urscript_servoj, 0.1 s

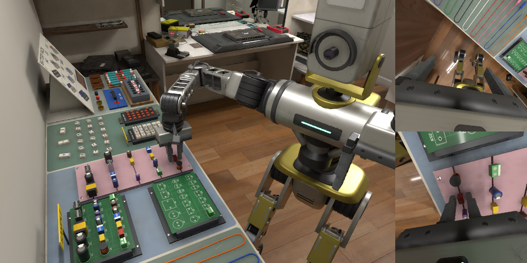R joints 118 111 -118 138 -98 96 -37, 234 -387 17, 0 0 -100, 91 -42 0, 24. L joints 155 36 -121 95 139 -100 49, 361 180 327, 0 0 -100, 0 -100 0, 110. Torso joints 329. Base. Camera 742 162 639, -62 -54 -57, -66 75 0
servoj([2.0586, 1.9439, -2.0650, 2.4047, -1.7132, 1.6765, -0.6397]) # right
rq_move(200) # right
servoj([2.6991, 0.6323, -2.1122, 1.6644, 2.4345, -1.7378, 0.8559]) # left
rq_move(0) # left
set_torso([0.329])
set_base([0.000, 0.000, 0.0000])

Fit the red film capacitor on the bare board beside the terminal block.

rq_move(255) # right
